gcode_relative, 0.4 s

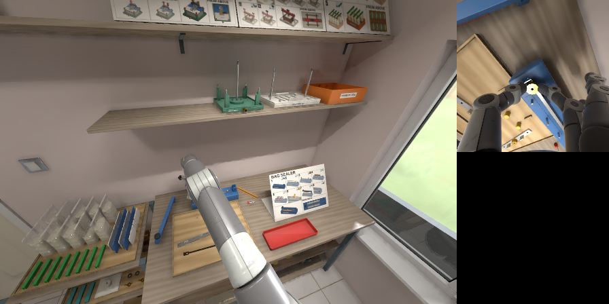R 778 136 89, 0 0 -100, 81 -58 0, 19, tips 0 -23 175, 30 106 171, 0 19 177, -30 108 170. Base. Camera 26 131 886, 81 -25 -53, -29 -96 0

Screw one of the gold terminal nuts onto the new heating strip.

G91 G1 X0.4 Y-0.4 Z0.8 A0.2 B-0.1 C35.0 S21.1
M100 (thumb) 0.0 -5.1 1.1
M100 (index) 0.0 1.6 -1.0
M100 (middle) 0.0 5.4 1.3
M100 (ring) 0.0 -0.2 0.1
